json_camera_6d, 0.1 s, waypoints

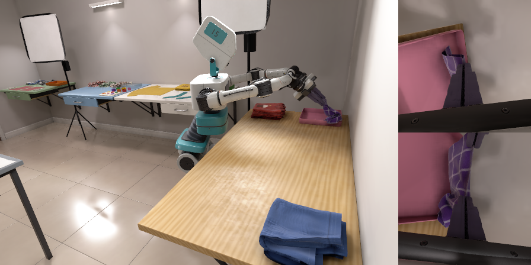R 751 -180 1497, 83 54 16, 52 -63 -58, 2. L 805 -226 1593, 69 71 -16, 52 -63 -58, 2. Base. Camera 1369, -8 -92 -38
{"right": {"position": [0.751, -0.180, 1.497], "rotation": [0.216, -0.562, 0.798, 0.520, -0.626, -0.581], "gripper": 0.002}, "left": {"position": [0.805, -0.226, 1.593], "rotation": [0.509, -0.318, 0.800, 0.518, -0.629, -0.580], "gripper": 0.002}, "base": [0.000, 0.000, 0.000]}

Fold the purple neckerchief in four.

{"right": {"position": [0.753, -0.187, 1.493], "rotation": [0.212, -0.567, 0.796, 0.509, -0.631, -0.585], "gripper": 0.002}, "left": {"position": [0.806, -0.232, 1.589], "rotation": [0.511, -0.326, 0.795, 0.507, -0.632, -0.586], "gripper": 0.002}, "base": [0.000, 0.000, 0.000]}
